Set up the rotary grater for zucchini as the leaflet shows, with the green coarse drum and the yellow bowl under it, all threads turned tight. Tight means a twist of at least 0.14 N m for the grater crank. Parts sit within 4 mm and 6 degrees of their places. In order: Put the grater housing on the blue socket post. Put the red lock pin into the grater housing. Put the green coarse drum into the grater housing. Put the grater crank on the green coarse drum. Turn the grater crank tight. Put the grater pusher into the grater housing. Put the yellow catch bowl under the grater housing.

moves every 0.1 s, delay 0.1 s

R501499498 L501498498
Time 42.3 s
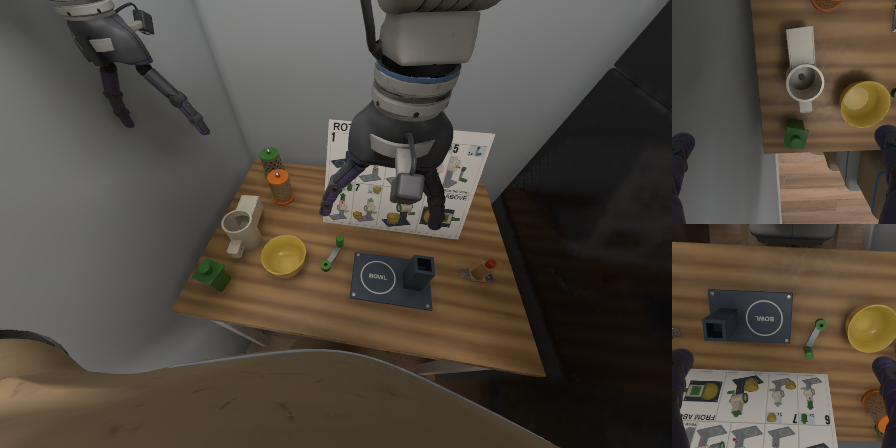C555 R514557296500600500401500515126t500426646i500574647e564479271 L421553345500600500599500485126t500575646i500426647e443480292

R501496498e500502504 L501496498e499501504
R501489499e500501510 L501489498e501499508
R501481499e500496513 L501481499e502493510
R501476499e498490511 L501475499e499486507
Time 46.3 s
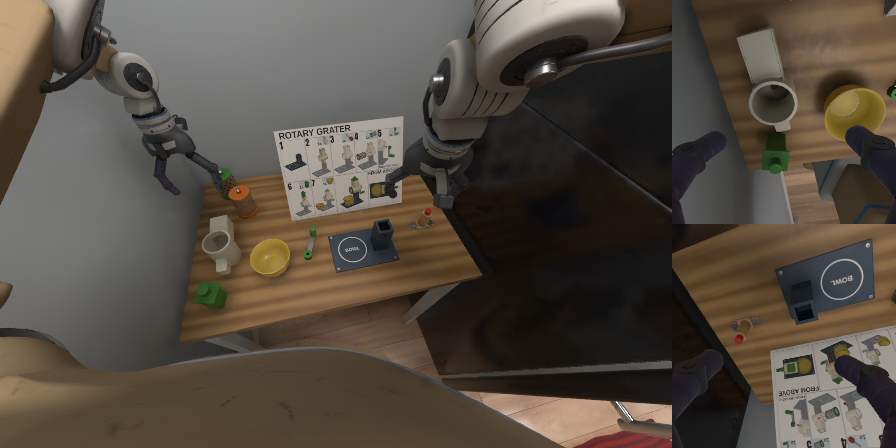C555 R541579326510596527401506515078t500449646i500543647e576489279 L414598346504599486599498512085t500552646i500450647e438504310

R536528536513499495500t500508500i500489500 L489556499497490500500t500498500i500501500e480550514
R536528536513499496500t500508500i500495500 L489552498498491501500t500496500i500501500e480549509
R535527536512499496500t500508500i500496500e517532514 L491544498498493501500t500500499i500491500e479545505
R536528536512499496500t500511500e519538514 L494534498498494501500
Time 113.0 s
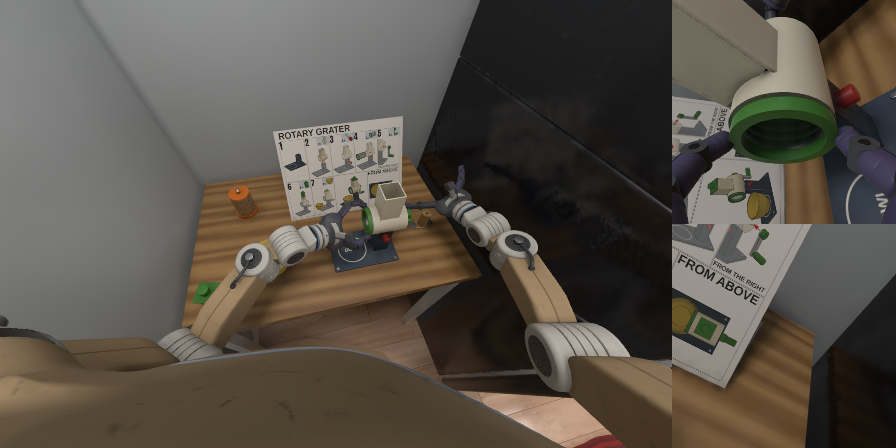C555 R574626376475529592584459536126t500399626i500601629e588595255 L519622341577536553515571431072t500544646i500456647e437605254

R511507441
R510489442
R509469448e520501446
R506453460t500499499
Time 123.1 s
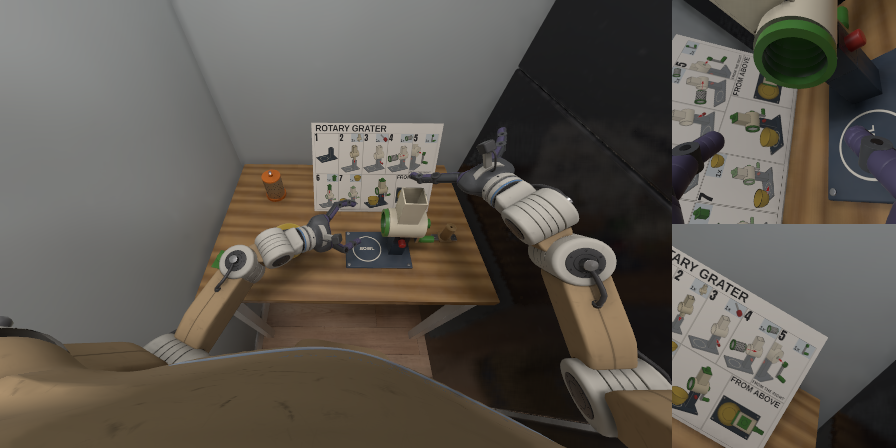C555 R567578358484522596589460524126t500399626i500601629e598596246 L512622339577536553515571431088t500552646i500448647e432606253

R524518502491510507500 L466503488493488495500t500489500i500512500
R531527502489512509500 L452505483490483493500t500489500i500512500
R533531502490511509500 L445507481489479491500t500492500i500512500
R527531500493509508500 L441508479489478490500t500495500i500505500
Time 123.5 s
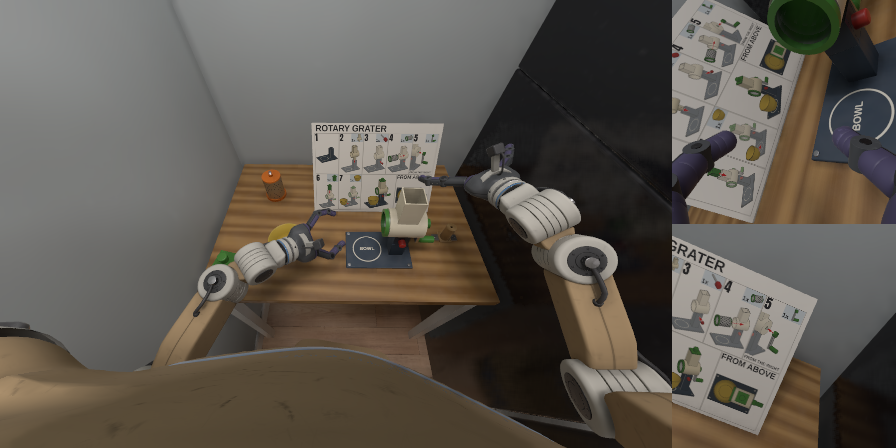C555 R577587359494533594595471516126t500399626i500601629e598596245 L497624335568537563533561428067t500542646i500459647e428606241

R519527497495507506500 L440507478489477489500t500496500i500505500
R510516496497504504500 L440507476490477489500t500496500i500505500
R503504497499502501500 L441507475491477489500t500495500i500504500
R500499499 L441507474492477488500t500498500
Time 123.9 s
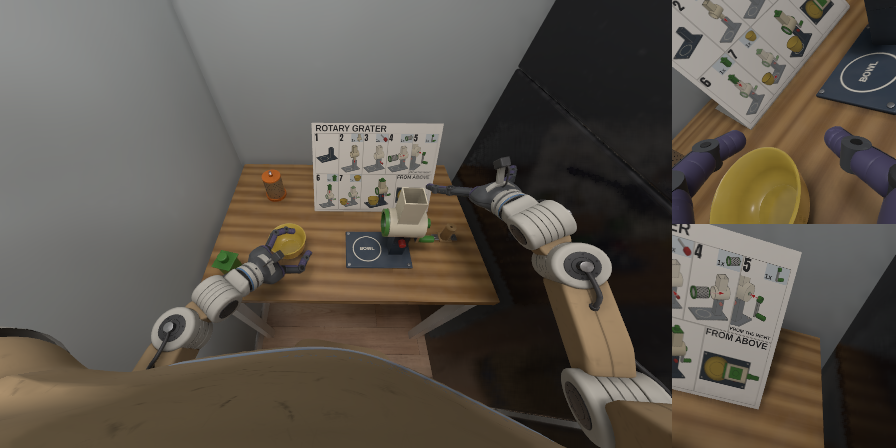C555 R585597358499538592598480510126t500399626i500601629e597597242 L471628326551539576564542436055t500537646i500465647e423602219

L441507474493476487500t500494499i500509498
L441506477494476487500t500498500i500504499
L441506479495477487500i500499500
L441505481495477487500t500501501
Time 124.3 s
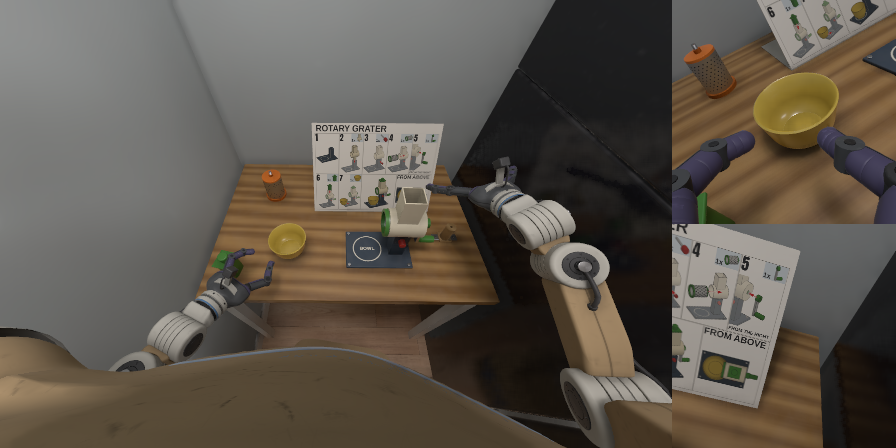C555 R585597359499538592598480509126t500399626i500601629e597598242 L443631315528540587590519462046t500533646i500470646e422590199

L441505483496478487500
L449504485498480489500
L458503488499484491500
L477501493499491494500
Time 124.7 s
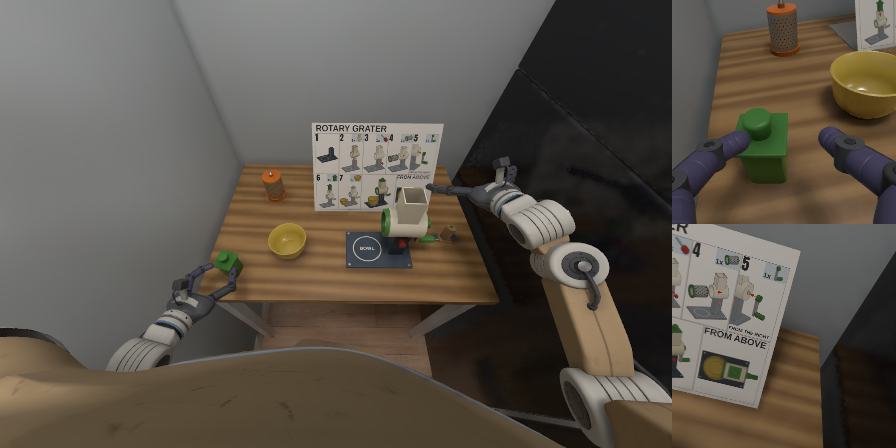C555 R585597359499538592597480509126t500399626i500601629e597598243 L422633309512541591599503486050t500533646i500467646e422586194

L492500498
L499499499500499500500
hold
L500499501
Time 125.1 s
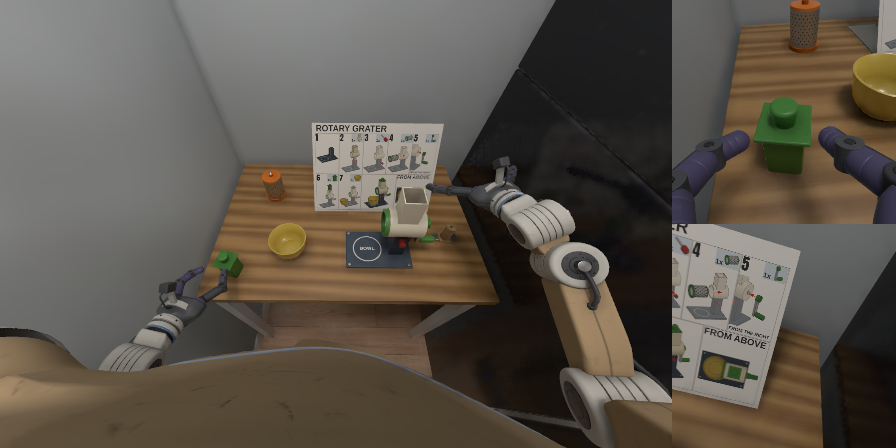C555 R585597359499538592597480509126t500399626i500601629e597597243 L418634308508541591600499491050t500533646i500467646e422585193

L501504510500499501500
L502508519
L502509523
L502508521
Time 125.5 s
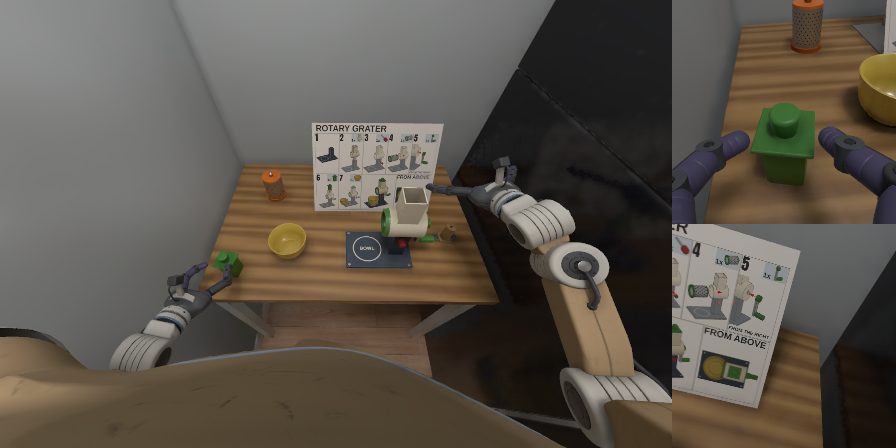C555 R585597359499538592598480509126t500399626i500601629e597597243 L419636314507541591600500492050t500533646i500467646e423588197

L501507516
L500504510
L500501504
hold
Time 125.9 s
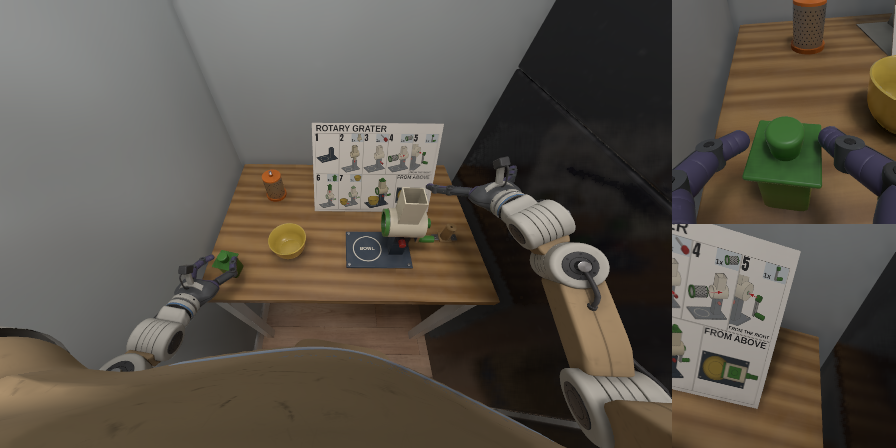C555 R585597359499538592597480509126t500399626i500601629e597598242 L419639320507541591600500492050t500533646i500467646e423593203

L500499499
hold
Lt500494500i500506500
Lt500488500i500512500
L500499499501500501500t500488500i500512500
Lt500487500i500512500
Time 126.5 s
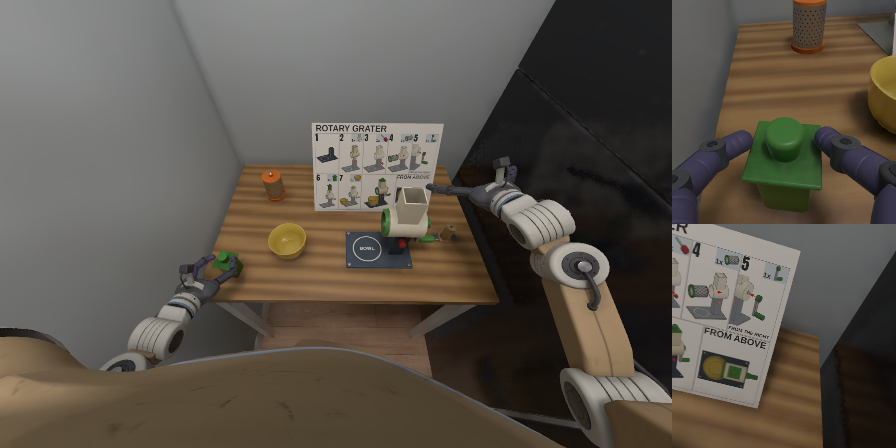C555 R585597359499538592597480509126t500399626i500601629e597598242 L420639320507541591600500492040t500528646i500472646e423594203

L500499499500500499500t500494500i500511500
Lt500499500i500501500
Lt500491496i500513495
Lt500481491i500525487
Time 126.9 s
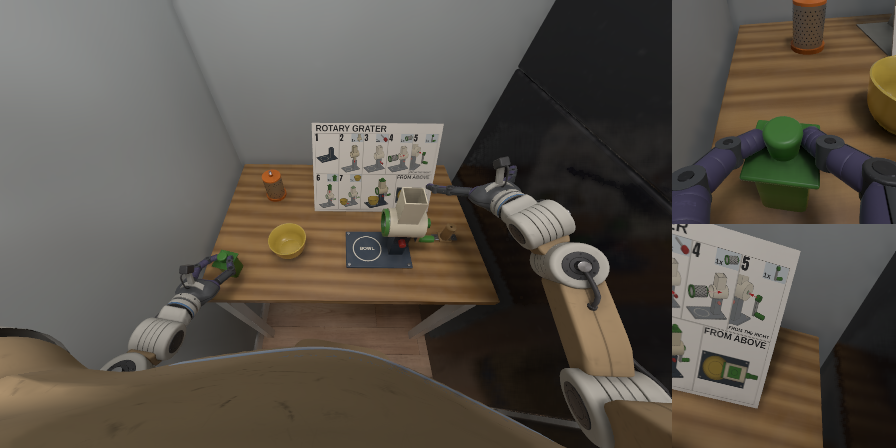C555 R585597359499538592597480509126t500399626i500601629e597598242 L420639320507541591600500492024t500520647i500480648e423594203

L500498500t500474487i500535481
L500491500i500534482
L501483500
L506474501501501500500t500476489
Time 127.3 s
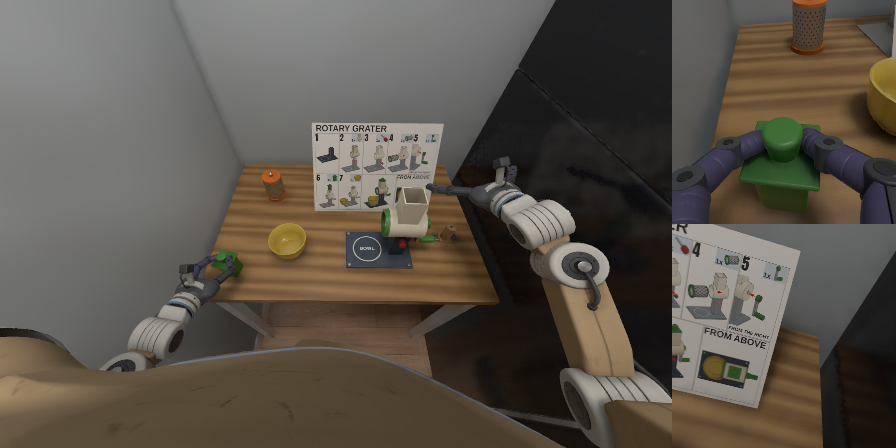C555 R585597359499538592597480509126t500399626i500601629e597597242 L420637321507541591600500492020t500518645i500481646e423593203

L514468504502504500500
L529467510503508500500
L542471515504511499500
L549472518505513499500e505512518
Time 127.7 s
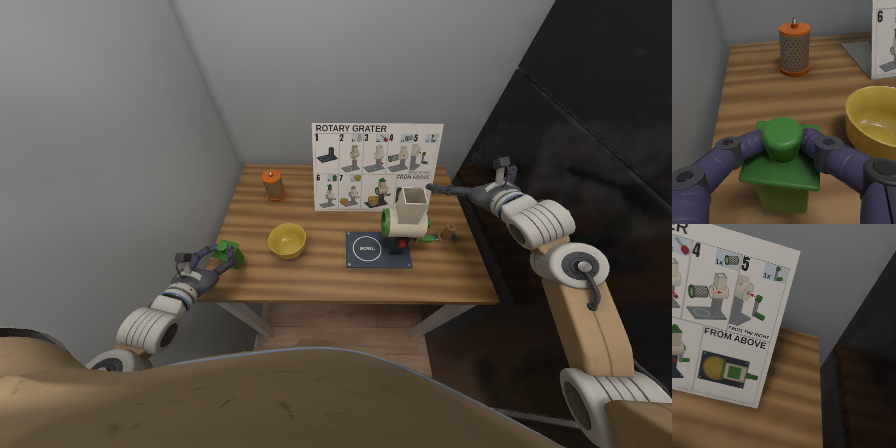C555 R585597359499538592597480509126t500399626i500601629e597598242 L429625324515538591599501484020t500518645i500481646e423594205

L551473518506514499500
L551472516506514499500
L550471514505514499500
L549470511504515499500
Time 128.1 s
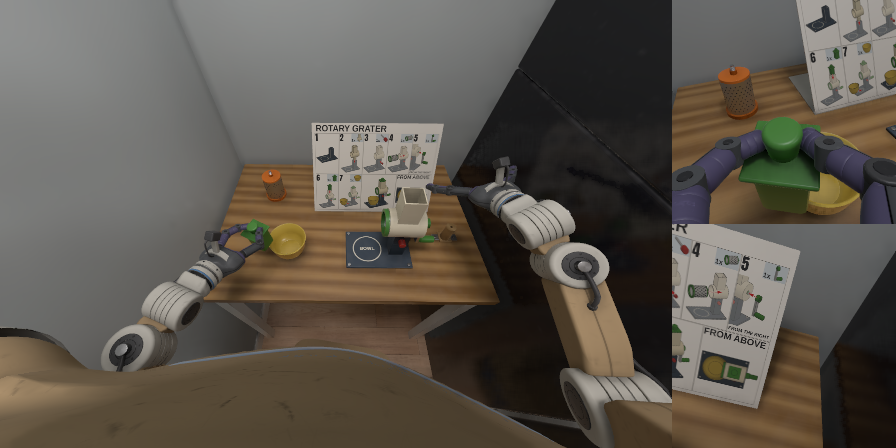C555 R585597359499538592598480509126t500399626i500601629e597598242 L449615331531532590595501467020t500518645i500481646e424598211

L550468509503515499500
L549467506502516500500
L550465504501516500500
L550464501501517499500
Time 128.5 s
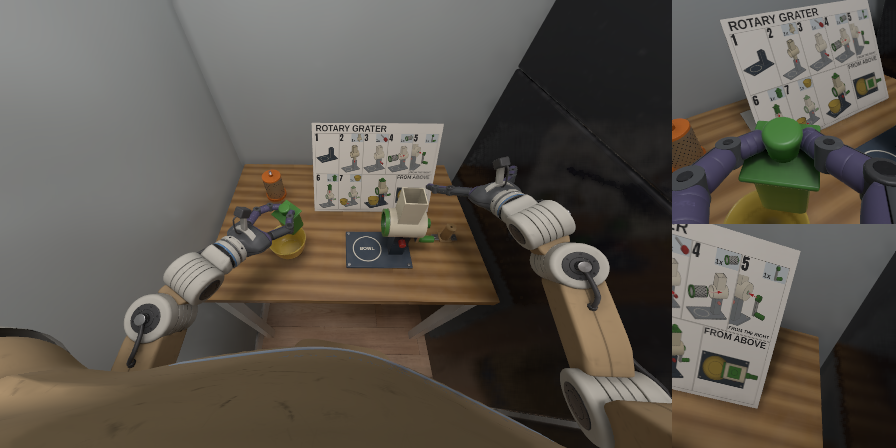C555 R585597358499538592598480509126t500399626i500601629e597598242 L470602335549528582585503448020t500518645i500481646e424604225

L549465499500517499500
L550466499499518500500
L551468501498519501500e496487586
L553472503498520502500
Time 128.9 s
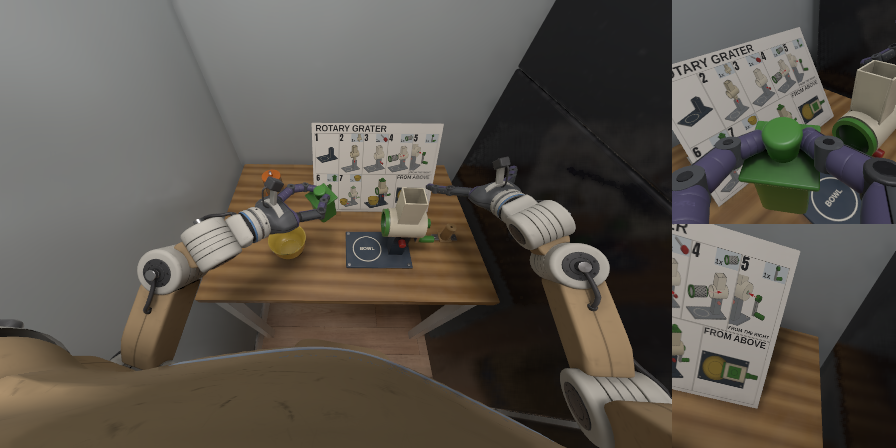C555 R585597358500538592598480509126t500399626i500601629e597598242 L495585335570527566568503427020t500518645i500481646e421604261

L555475504497520503500
L555479505497520504500
L557481507497521505500
L558483508496522505500
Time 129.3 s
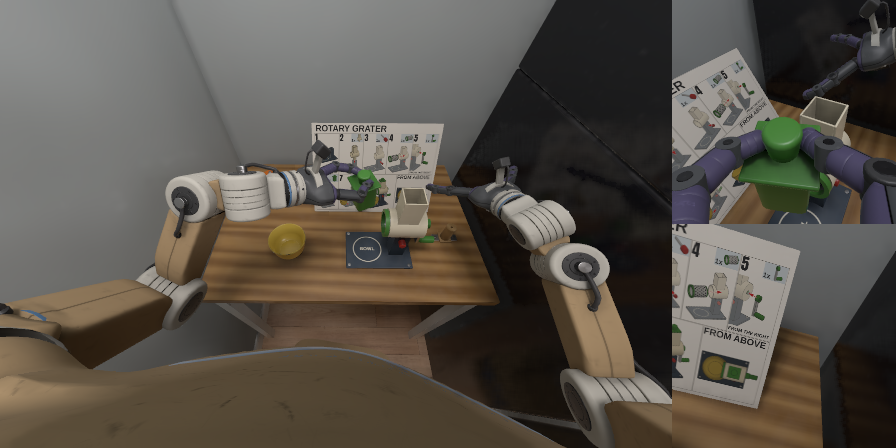C555 R585597358500538592598480509126t500399626i500601629e597598241 L516577337583532546548503412020t500518645i500481646e427594283

L555485507496521504500
L547487505497518503500
L536489504498514502500
L520493502499508501500
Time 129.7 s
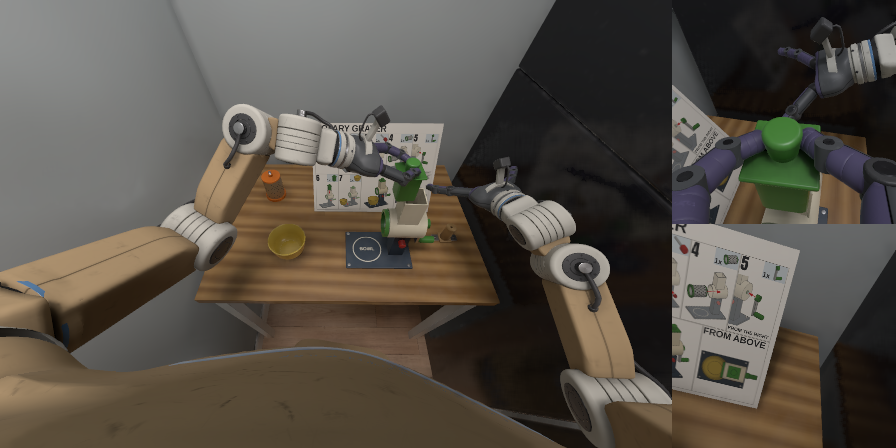C555 R585597358500538592598480509126t500399626i500601629e597598241 L539572339590540519520501402020t500518645i500481646e442576301

L505496499
hold
hold
L499499499
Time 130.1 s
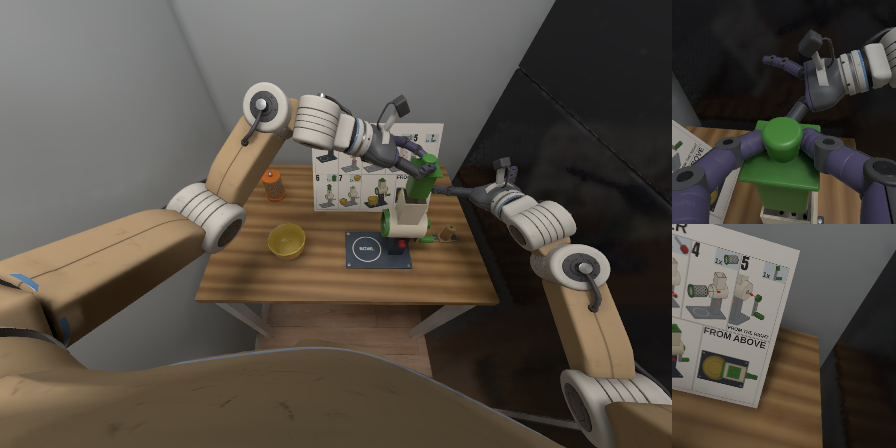C555 R584597358499538592598480509126t500399626i500601629e597598241 L545570340590541512513501401020t500518645i500481646e446571304

L499501498501500499500
L498503497501500498500
L497503497
L497503498
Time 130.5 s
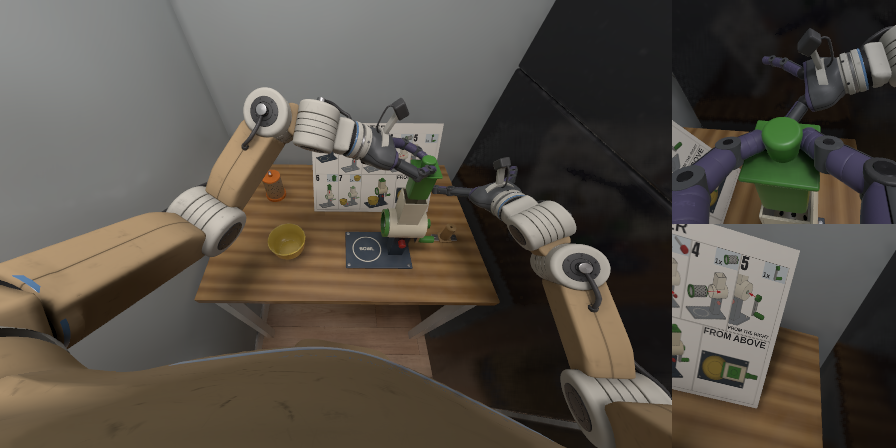C555 R584597358499538592598480509126t500399626i500601629e597598241 L545571340591540513514501401020t500518645i500481646e446572303

L498504498
L499505498
L499504499
L499504499
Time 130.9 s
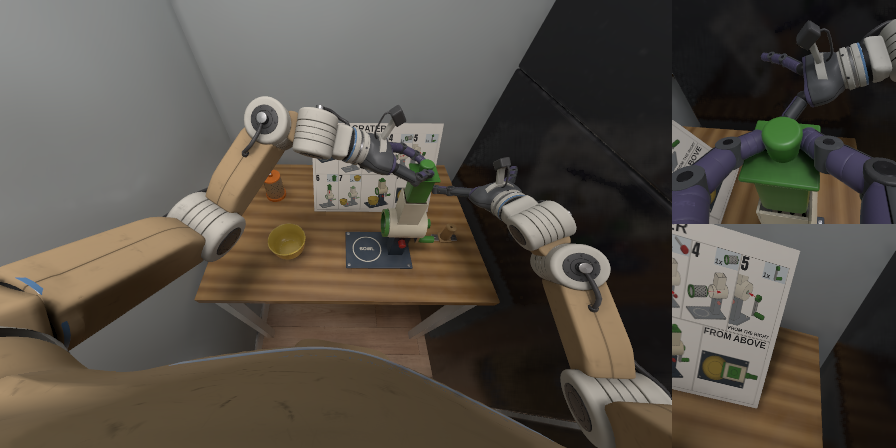C555 R585597358499538592598480509126t500399626i500601629e597598241 L545574339591540513513501401020t500518645i500481646e445574302

L498504499
L498504498
L498504498
L499504499
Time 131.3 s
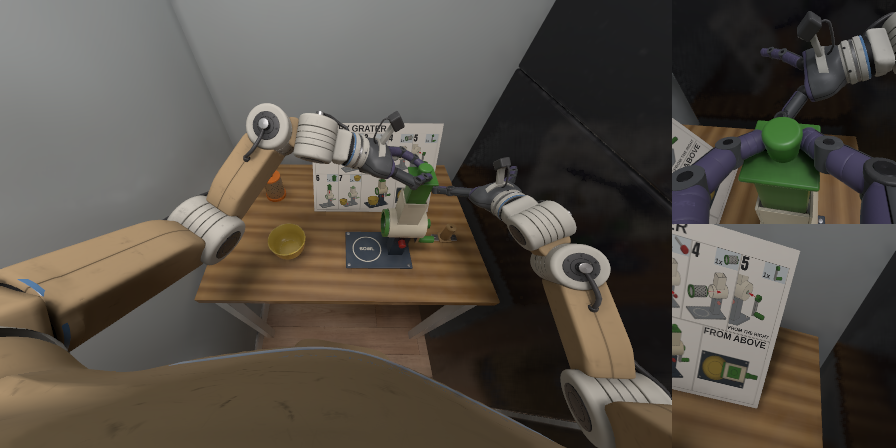C555 R585597358499538592598480509126t500399626i500601629e597598241 L544576339591540513513501401020t500518645i500481646e445575301

L499504499
L499504499
L498504499
L498504499
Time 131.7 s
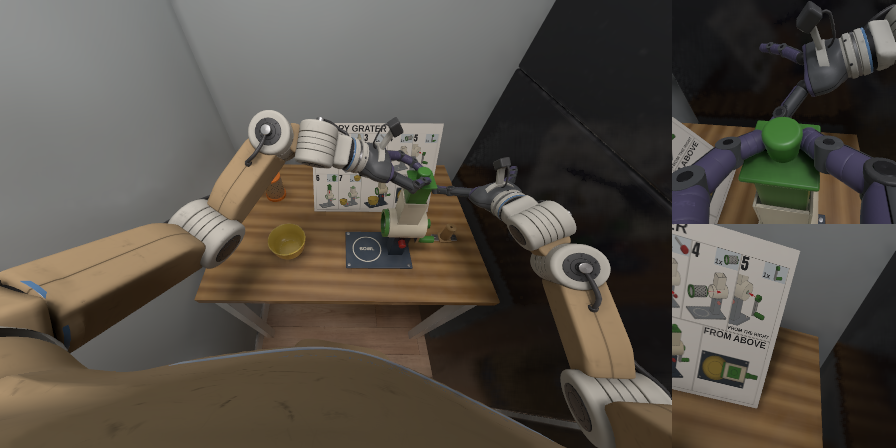C555 R585597358499538592598480509126t500399626i500601629e597598241 L545579339591540513514501401020t500518645i500481646e445577300

L499504498
L499503498
L499503499
L498504499
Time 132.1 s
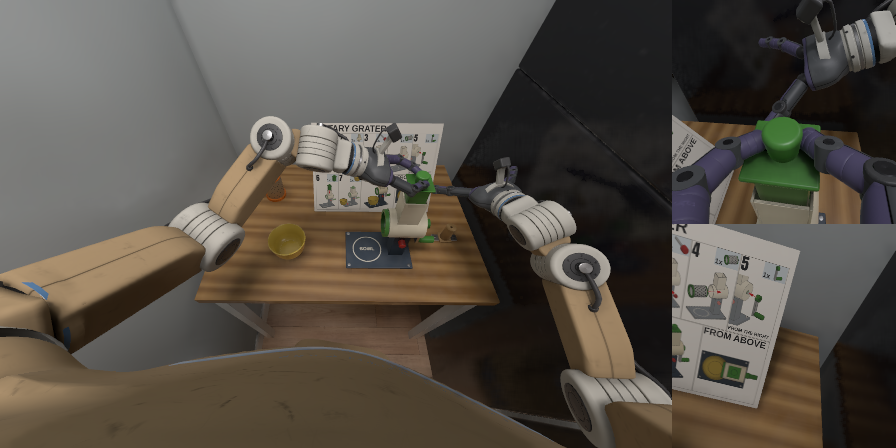C555 R585597358499538592598480509126t500399626i500601629e597598241 L545581339591540513514501401020t500518645i500481646e444578299

L498504499
L499504498
L499504498
L499504499
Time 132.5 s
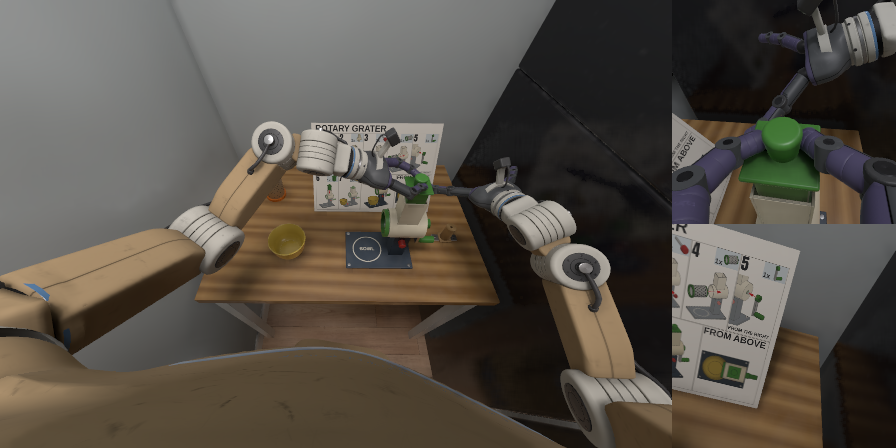C555 R585597358499538592598480509126t500399626i500601629e597598241 L545583339591540513514501401020t500518645i500481646e444579298

L498504499
L498504499
L499504499
L499504499
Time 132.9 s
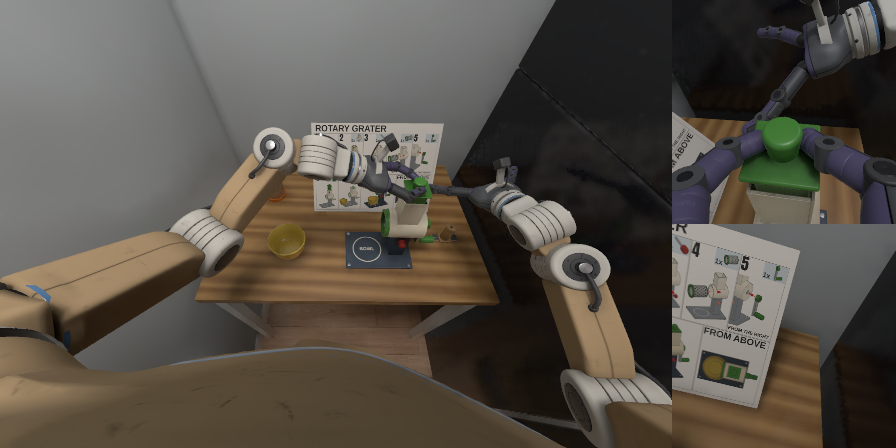C555 R585597358499538592598480509126t500399626i500601629e597598241 L545586339591539513514501401020t500518645i500481646e444580298

L498504498
L498504499
L499504499t500477489i500535481
L499504499
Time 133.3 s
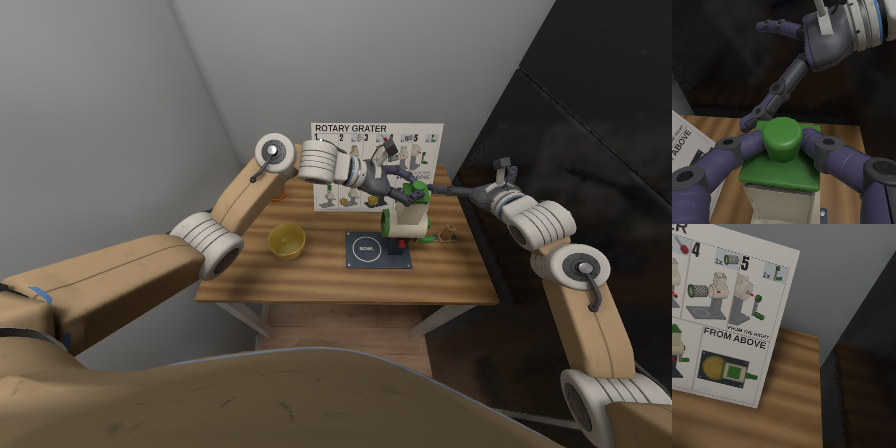C555 R585597358499538592598480509126t500399626i500601629e597598241 L545588339591540513513501401020t500518645i500481646e443581297

L499504499
L498503499
L498501498
hold
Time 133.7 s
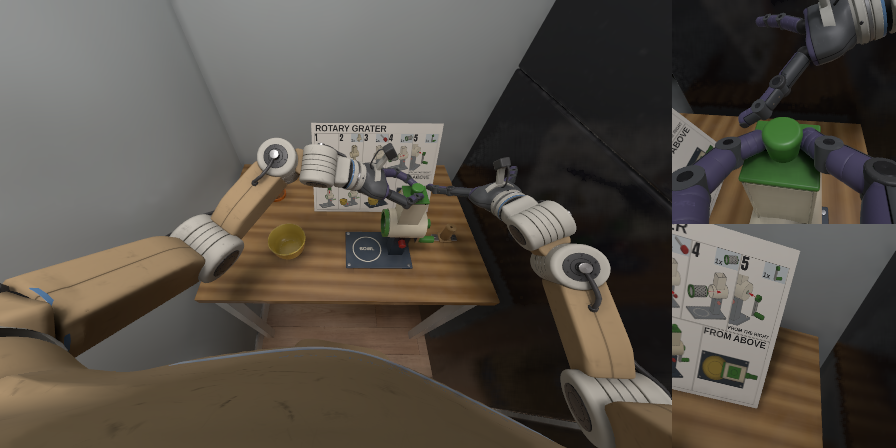C555 R585597358499538592598480509126t500399626i500601629e597598241 L545590339591540513514501401020t500518645i500481646e443582296

L499499499
hold
Lt500482493i500527488
L498498499501501500500t500494498i500510497
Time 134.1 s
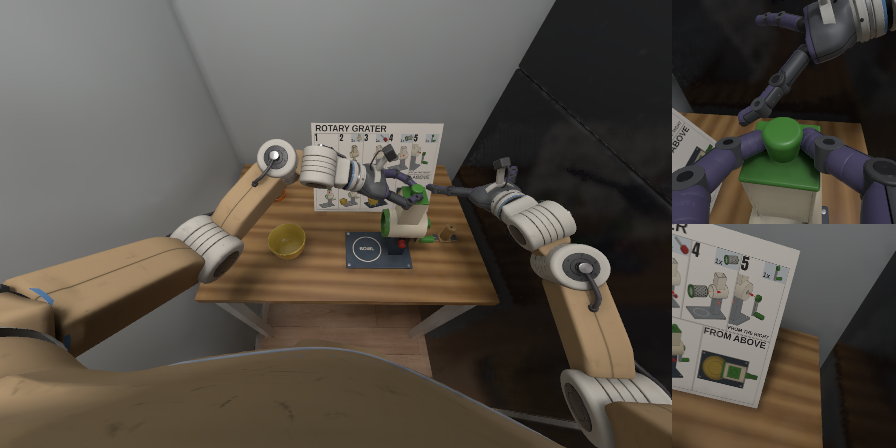C555 R585597358499538592598480509126t500399626i500601629e597598241 L545591339591540513514501401020t500518645i500481646e443582296

Lt500501500i500499500
Lt500503500i500497500
L499499498t500504500i500495500
L499499498500499499500t500518500i500483500
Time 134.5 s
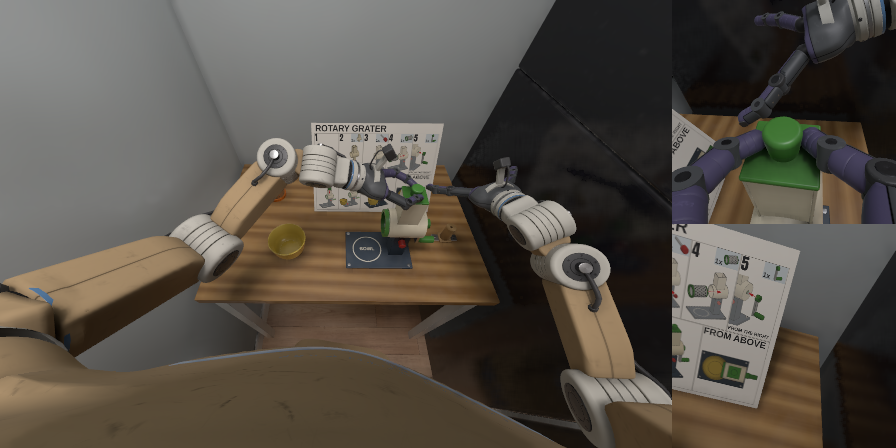C555 R585597358499538592598480509126t500399626i500601629e597598241 L545591339591540512513502401025t500520646i500479646e443582296

L498498498t500529500i500472500
L494496498500500500500t500535500i500465500
L488494498t500536500i500462500
L480493496500499500500t500524500i500476500
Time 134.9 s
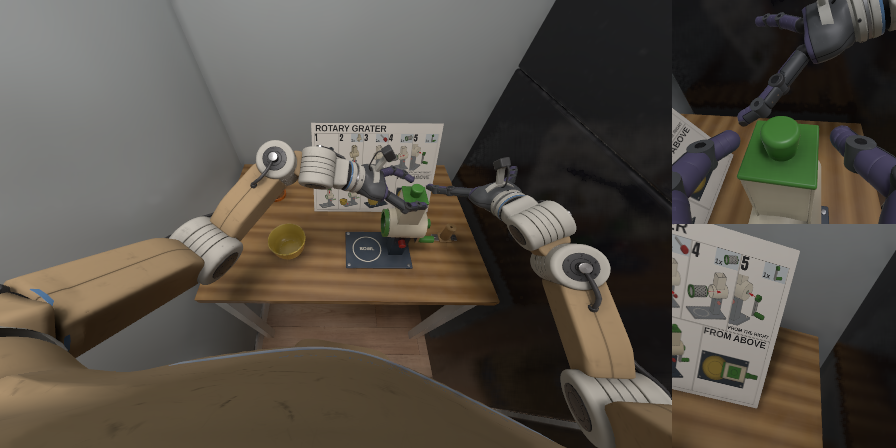C555 R584597358499538592598480509126t500399626i500601629e597598241 L544590339591539513513502401077t500548647i500454647e442582296

L473494493499497500500t500514500i500484499
L465504487499492501500t500506499
L459516482499486502500
L455525478499482502500
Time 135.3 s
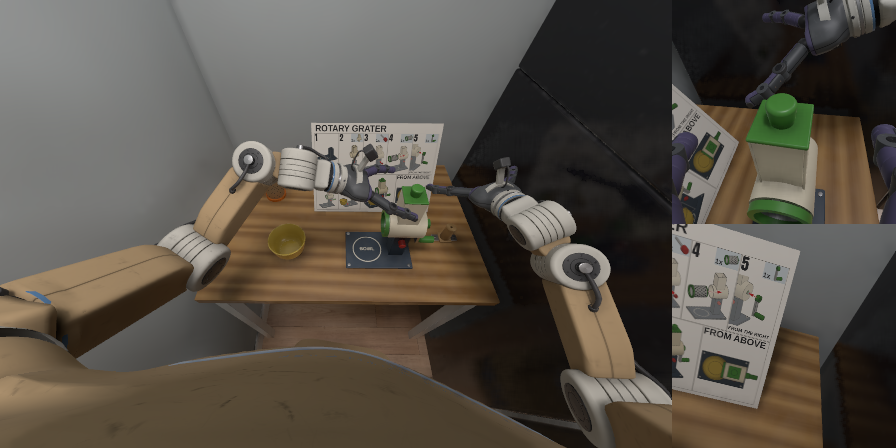C555 R584597358499538592598480509126t500399626i500601629e597598241 L531591335589540521522501402126t500574646i500426647e431591287

L454530477498480502500
L453532478498478502500
L453531480499477502500
L453531483499477502500
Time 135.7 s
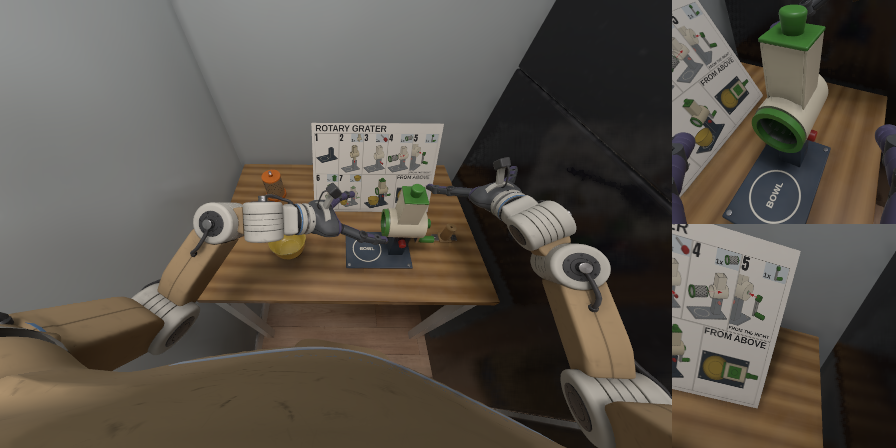C555 R585597358499538592597480509126t500399626i500601629e597598241 L514602328580543542547500412126t500575646i500426647e421601268

L450531485498477502500
L449531489498477503500
L447531492498477503500
L446530495498478503500
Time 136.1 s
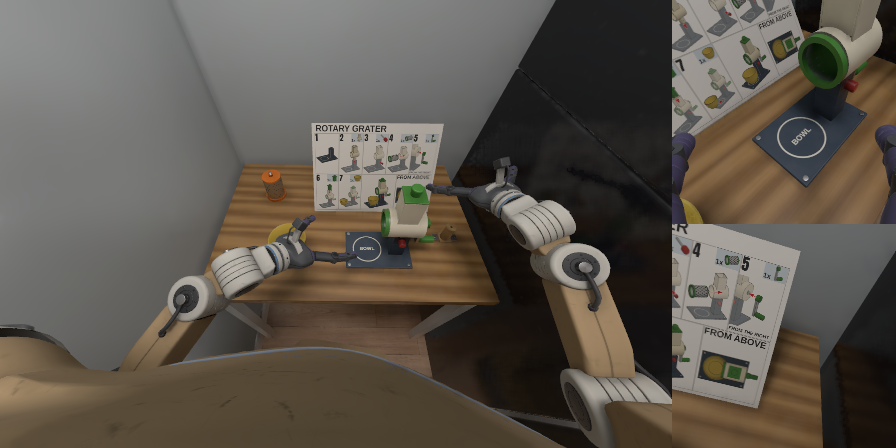C555 R585597358499538592597480509126t500399626i500601629e597598242 L491617323559548565575499433126t500575646i500426647e418603228

L445530497498479503500
L447528498497481503500
L448527499497483502500
L456522500498485501500
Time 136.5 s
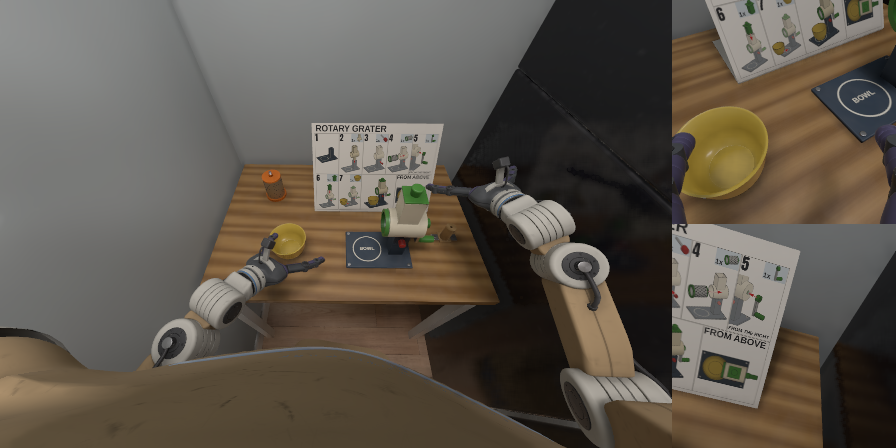C555 R585597359499538592598480509126t500399626i500601629e597598242 L470628322540552576589499454126t500575646i500426647e418600216

L465518499499488501500
L481509499499493501500
hold
hold
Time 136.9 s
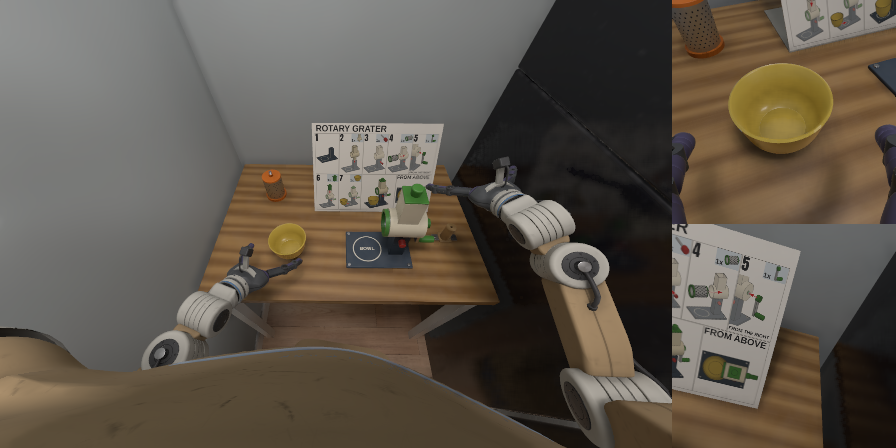C555 R585597359499538592597480509126t500399626i500601629e597598242 L456635322527554580595499469126t500575646i500426647e417597212

hold
L500499499
L500500500
L502504507
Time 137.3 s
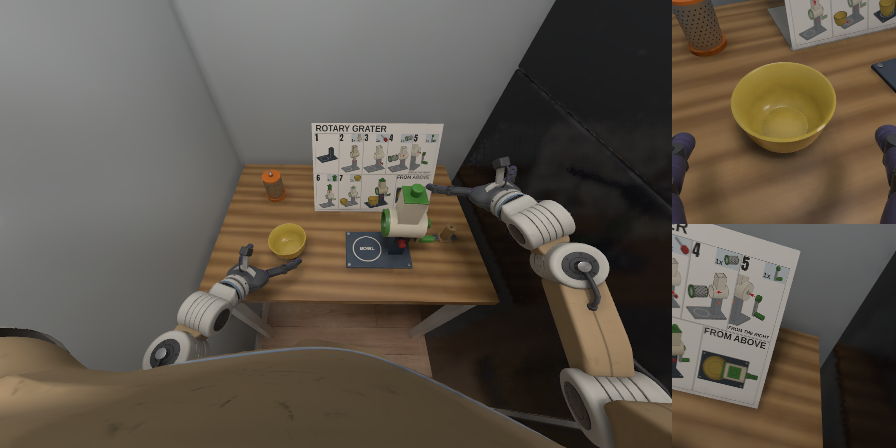C555 R585597359499538592598480509126t500399626i500601629e597598242 L456636322526554580595500469126t500575646i500426647e418598211

L505509515
L506512519
L506512519
L506512519
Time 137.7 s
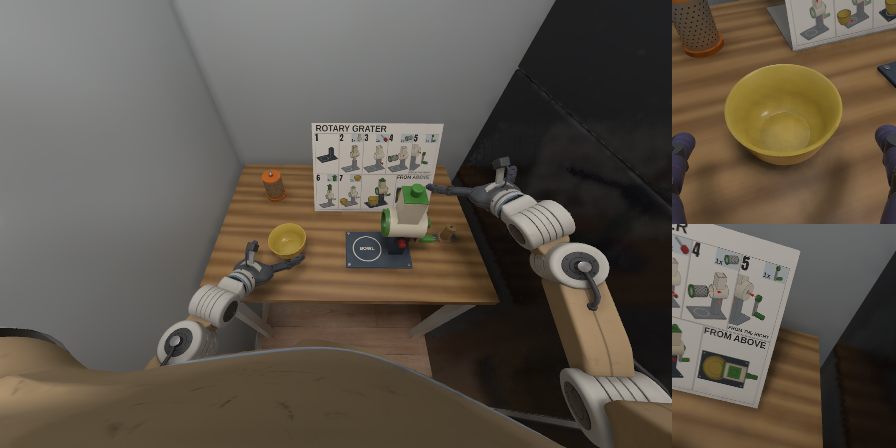C555 R585597359499538592598480509126t500399626i500601629e597598242 L457639328526554580595500469126t500575646i500426647e420600217

L506511518
L505510515
L504508512
L503506510
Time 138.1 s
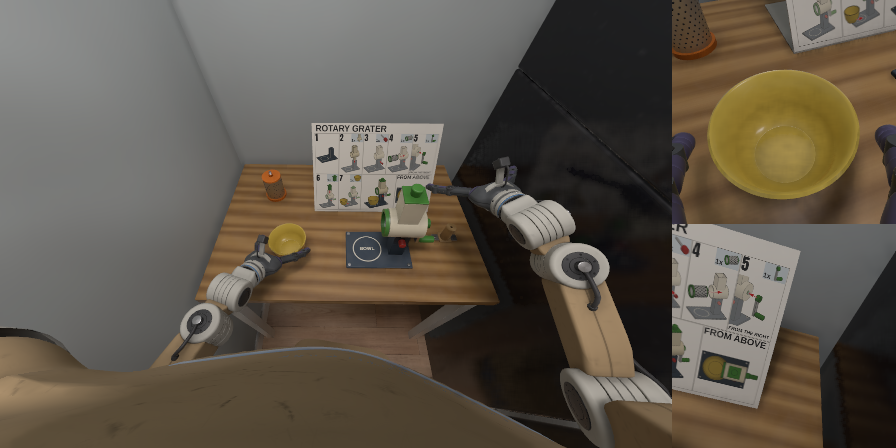C555 R585597358499538592598480509126t500399626i500601629e597598242 L460645336526554580595500469126t500575646i500426647e423603225

L502504508501500500500
hold
hold
hold
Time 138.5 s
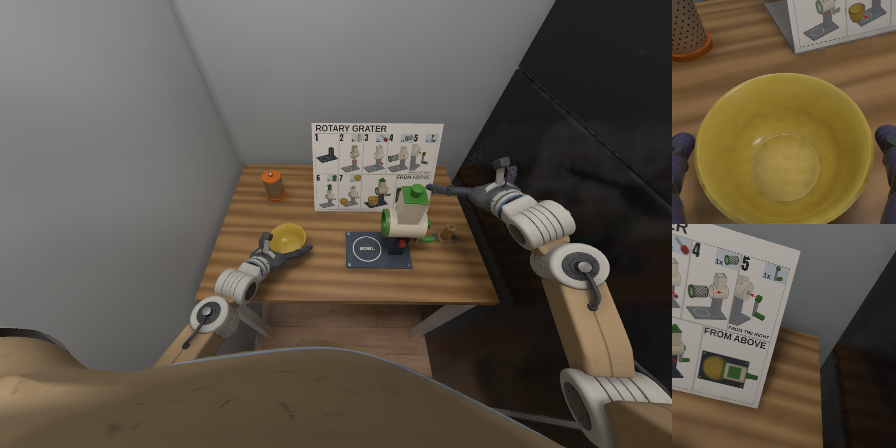C555 R585597358499538592598480509126t500399626i500601629e597598242 L461647340526553580595500469126t500575646i500426647e424604229

hold
L500499500500501501500t500494500i500506500
Lt500487500i500512500
Lt500488500
Lt500490500i500510499
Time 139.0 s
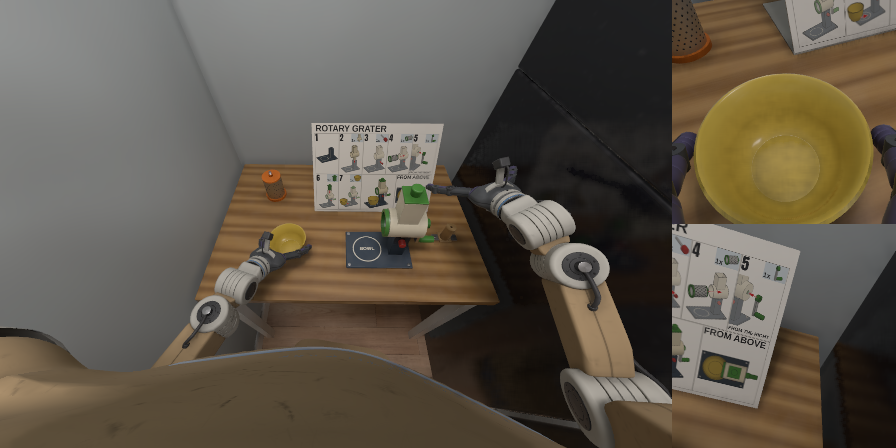C555 R585597358499538592598480509126t500399626i500601629e597598242 L461647340526554580595501469120t500568646i500432647e424604229

Lt500493500i500501500
Lt500502501i500505501
Lt500496503i500516503
L499498499t500489503i500529502
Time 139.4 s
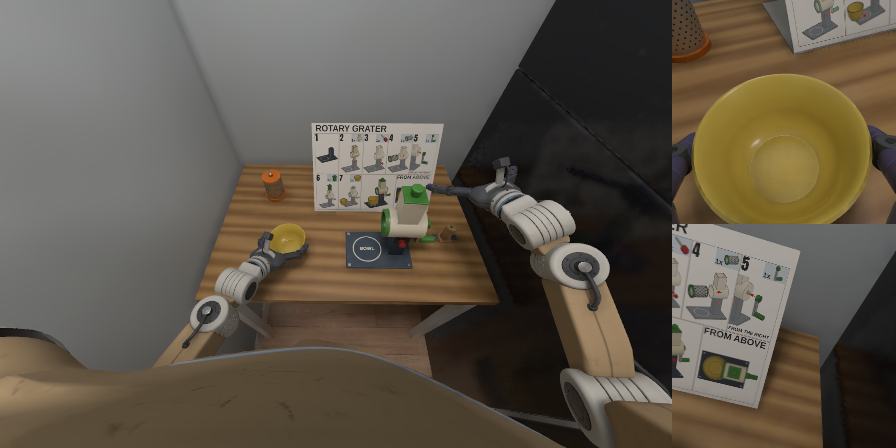C555 R585597358499538592598480509126t500399626i500601629e597598242 L461647340526554580595501469109t500561646i500436646e424604229

L499493499t500484503
L501486500t500480501i500527500
L505478500500501499500
L512475499500504499500
